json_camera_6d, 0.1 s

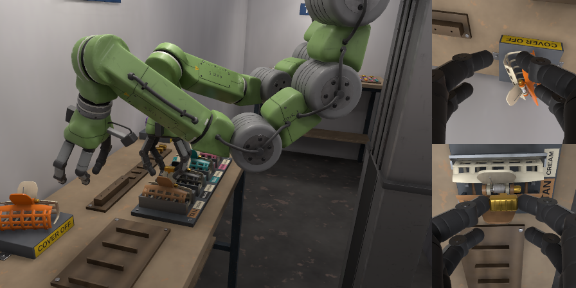R -119 62 859, -4 94 35, 97 13 -23, 23, tips 18 -20 147, 18 20 147, -18 29 147, -18 -29 147. L -272 53 721, -33 77 55, -26 49 -83, 20, tips 19 18 147, 18 -18 147, -18 -40 147, -18 41 147. Base. Camera 1333, 4 -94 -35
{"right": {"position": [-0.119, 0.062, 0.859], "rotation": [0.257, -0.329, 0.909, 0.966, 0.129, -0.226], "gripper": 0.023, "thumb": [0.018, -0.020, 0.147], "index": [0.018, 0.020, 0.147], "middle": [-0.018, 0.029, 0.147], "ring": [-0.018, -0.029, 0.147]}, "left": {"position": [-0.272, 0.053, 0.721], "rotation": [0.906, 0.421, -0.037, -0.260, 0.485, -0.835], "gripper": 0.020, "thumb": [0.019, 0.018, 0.147], "index": [0.018, -0.018, 0.147], "middle": [-0.018, -0.040, 0.147], "ring": [-0.018, 0.041, 0.147]}, "base": [0.000, 0.000, 0.000]}

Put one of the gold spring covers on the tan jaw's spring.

{"right": {"position": [-0.123, 0.067, 0.862], "rotation": [0.282, -0.326, 0.902, 0.959, 0.136, -0.250], "gripper": 0.009, "thumb": [0.018, -0.016, 0.145], "index": [0.018, 0.014, 0.145], "middle": [-0.018, 0.029, 0.146], "ring": [-0.018, -0.030, 0.147]}, "left": {"position": [-0.272, 0.053, 0.720], "rotation": [0.906, 0.421, -0.037, -0.260, 0.486, -0.835], "gripper": 0.020, "thumb": [0.019, 0.018, 0.147], "index": [0.018, -0.018, 0.147], "middle": [-0.018, -0.041, 0.147], "ring": [-0.018, 0.041, 0.147]}, "base": [0.000, 0.000, 0.000]}
